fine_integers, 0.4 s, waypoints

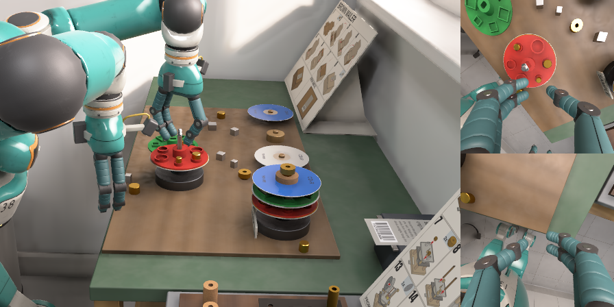R 333 -80 96, 0 0 -100, 45 -90 0, 28, tips 0 -23 146, 12 22 147, -12 22 146. L 419 117 129, -3 6 -100, 87 -48 -5, 27, tips 0 23 145, 12 -22 147, -12 -21 147. Base. Camera 571 -882 567, -5 90 -43, 100 7 5
33267,-8006,9591,-30565,-7183,49,2827,0,-2319,14561,1152,2224,14703,-1151,2213,14645,41917,11662,12851,-26486,-15639,-64,2750,0,2306,14524,1152,-2194,14700,-1151,-2113,14673,0,0,0

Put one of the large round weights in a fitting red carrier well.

33263,450,8382,-30568,-7182,36,2848,0,-2268,14557,1152,2235,14698,-1151,2225,14640,42804,19293,14152,-26535,-15672,-163,2798,0,2333,14520,1151,-2226,14695,-1151,-2158,14670,-13,11,1
